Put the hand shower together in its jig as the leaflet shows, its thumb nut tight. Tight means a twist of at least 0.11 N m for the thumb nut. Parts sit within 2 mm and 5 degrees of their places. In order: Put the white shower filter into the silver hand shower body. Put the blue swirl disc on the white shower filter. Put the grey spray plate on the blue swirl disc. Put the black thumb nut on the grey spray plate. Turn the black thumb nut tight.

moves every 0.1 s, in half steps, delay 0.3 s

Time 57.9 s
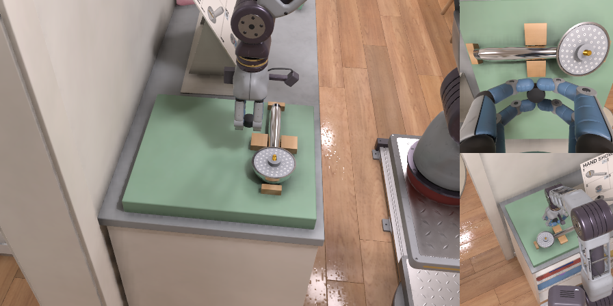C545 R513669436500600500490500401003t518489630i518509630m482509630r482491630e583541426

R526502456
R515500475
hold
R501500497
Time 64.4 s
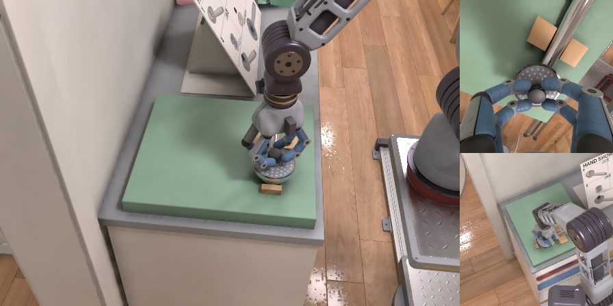C545 R522673418500600500588500548014t518485630i518515630m482515631r482485630e586540422

R500500500498382501500
R500500500498382501500
R500500500499382498500
R500500500500380500500
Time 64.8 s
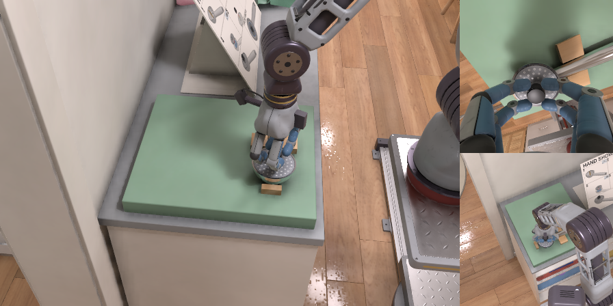C545 R522673419500600500530500595014t518485630i518515630m482515631r482485630e585540422

R500500500500380500500
R500500500498380501500
R500500500499382498500
R500500500499382498500
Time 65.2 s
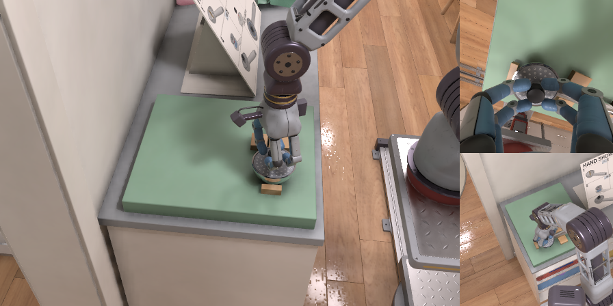C545 R522673418500600500451500587014t518485630i518515630m482515631r482485630e586540421

R500500500499380498500
R500500500498380501500
R500500500498382501500
R500500500500382500500
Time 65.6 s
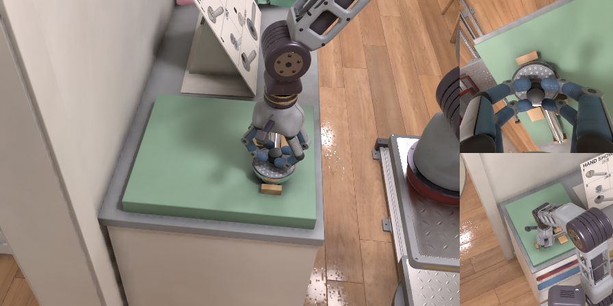C545 R522673418500600500403500523014t518485630i518515630m482515631r482485630e585540422

R500500500499382498500
R500500500499380498500
R500500500500380500500
R500500500500380500500
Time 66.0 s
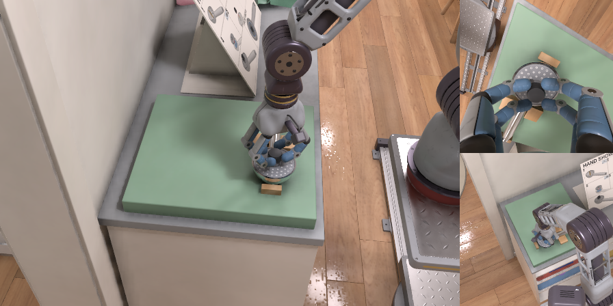C545 R522673419499600500411500454014t518485630i518515630m482515631r482485630e586540422

R500500500500382500500
R500500500499382498500
R500500500499382498500
R500500500497380499500
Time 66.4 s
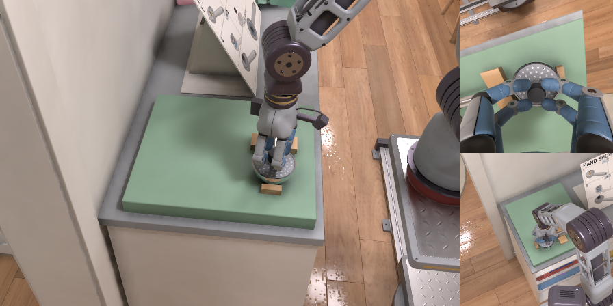C545 R522673418500600500474500403014t518485630i518515630m482515631r482485630e586540421

R500500500498380501500
R500500500498380501500
R500500500500392500500
R500500500500410500500
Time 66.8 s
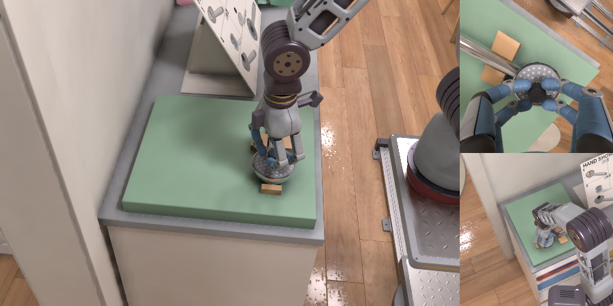C545 R522673418500600499562499421014t518485630i518515630m482515631r482485630e585540422

R500500500500438500500
R500500500500468500500
hold
hold
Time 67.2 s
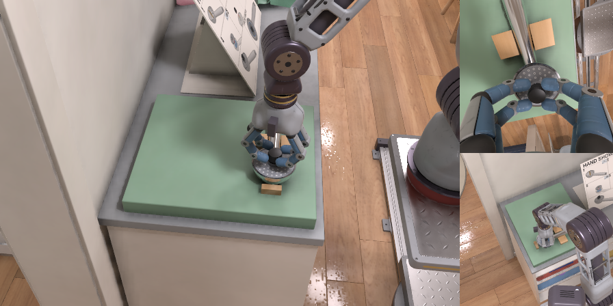C545 R522673418500600500598500479014t518485630i518515630m482515631r482485630e585540422

R500500500500506500500t500502500i500499500m500498500r500501500
R500500500500508500500t500505500i500495500m500495500r500505500
R500500500500510500500
R500500500500510500500t500504500i500495500m500495500r500505500
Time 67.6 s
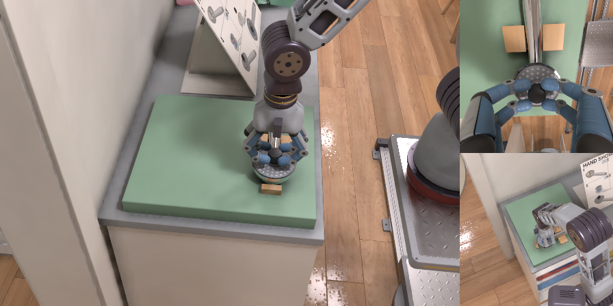C545 R522673418500600500599500487014t518485630i518515630m482515631r482485630e585540422

R500500500500514500500t500503500i500495500m500495500r500505500
R500500500500522500500t500503500i500495500m500499499r500505500
R500500500500538500500t500498500i500495500m500500499r500505500
R500500500500558500500t500500499i500498499m500497499r500502499
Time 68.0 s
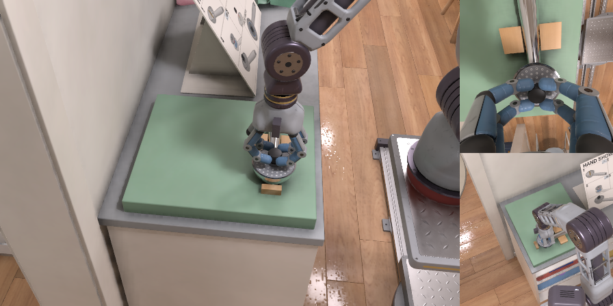C545 R522673418500600500598500480004t518490630i518510631m482511631r482490631e585540422

R500502500500584500500t500502499i500497498m500494498r500503498
R500502500500604500500t500503499
R500500500502614499500i500497498
R500500500502618499500m500496498
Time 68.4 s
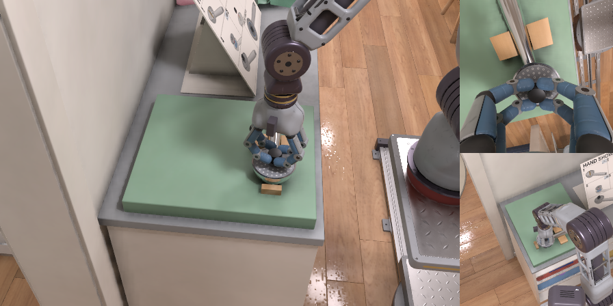C545 R522673418500600500590500457003t518489631i518508632m482512631r482492632e586540422

R500500500503620501500r500504498
R498500501501620502500
R498500501500618500500
R498500501500618500500
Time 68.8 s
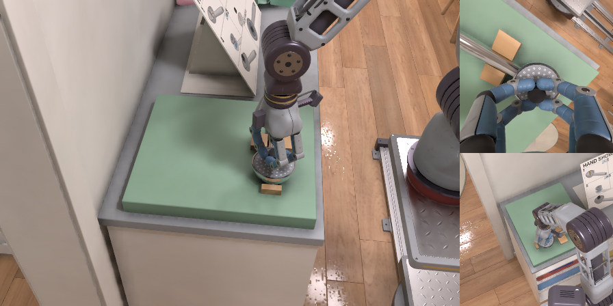C545 R522673418500600500537500407002t518491630i518509631m482510631r482491631e585540422

R500500500502618499500
R500500500502618499500
R500500500500618500500
R500500500501620502500
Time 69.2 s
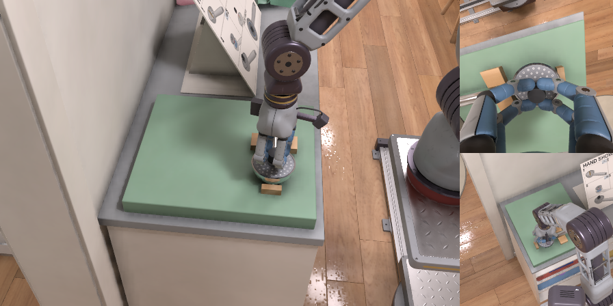C545 R522673419500600500457500410002t518491630i518509631m482510631r482491631e585540422

R500500500501620502500
R500500500500618500500
R500500500500618500500
R501500502502618499500
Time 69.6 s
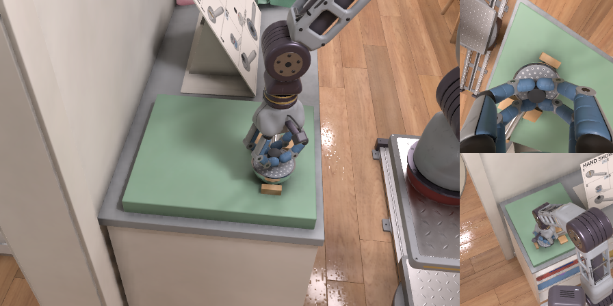C545 R522673418500600500405500470002t518491630i518509631m482510631r482491631e585540422

R501500502502620499500
R500500500503620501500
R500500500501618502500
R500500500501618502500
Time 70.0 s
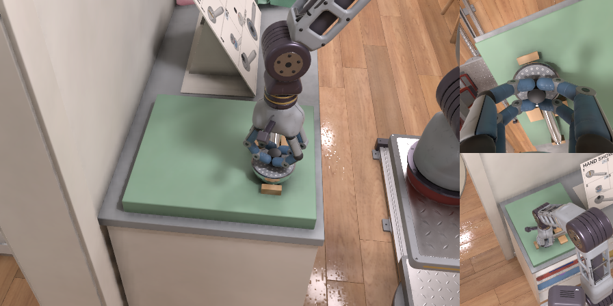C545 R522674418500600500418500557002t518491630i518509631m482510631r482491631e585540422

R500500500500618500500
R500500500502618499500
R500500500500620500500
R500500500501620502500m500497499r500504497
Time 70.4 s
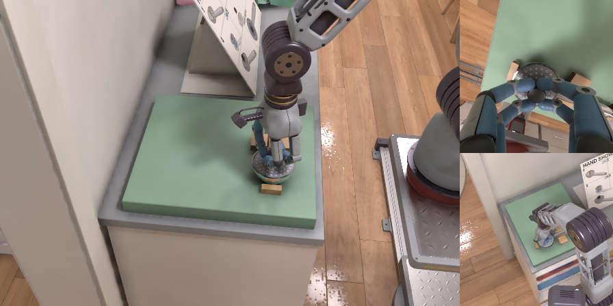C545 R522674418500600500486500599002t518491630i518509631m482510631r482491631e585540422

R501500502501618502500
R500500500502614499500
R500500500502600499500
R500500500500580500500
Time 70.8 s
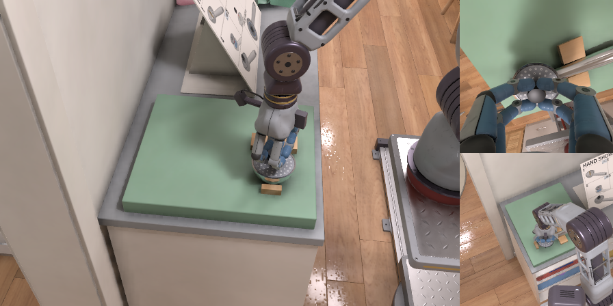C545 R522674418500600500555500584002t518491630i518508631m482510631r482491631e585540422

R500500500500546500500
R500500500500518500500
hold
hold
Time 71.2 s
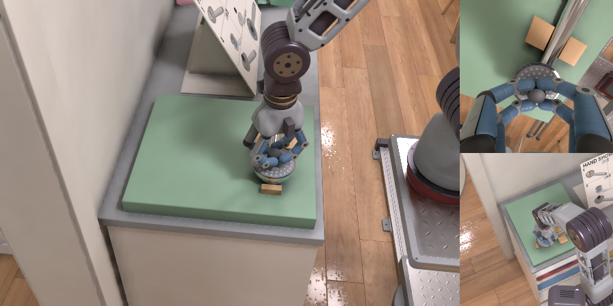C545 R522674419500600500597500525001t518491630i518508631m482510631r482491631e585540422

R500500500500498500500t500501499m500498499r500503498
R500500500500496500500t500501500i500499500m500499500r500501500
R500500500500494500500t500499500i500501500m500501500r500499500
R500500500500490500500
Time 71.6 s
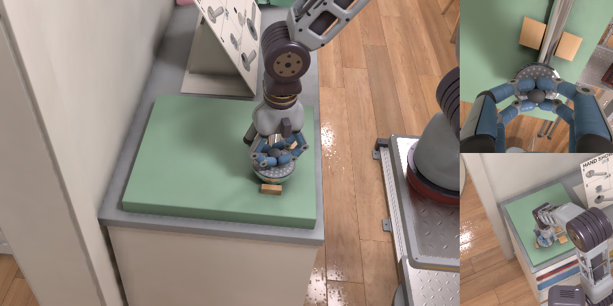C545 R522674419500600500598500522002t518491630i518508631m482510631r482491631e585540422

R500500500500486500500t500499500i500501500m500501500r500499500
R500500500500480500500t500498500i500501500m500502500r500499500
R500500500500464500500t500496500i500503500m500504500r500497500
R500500500500442500500t500494500i500505500m500506500r500495500
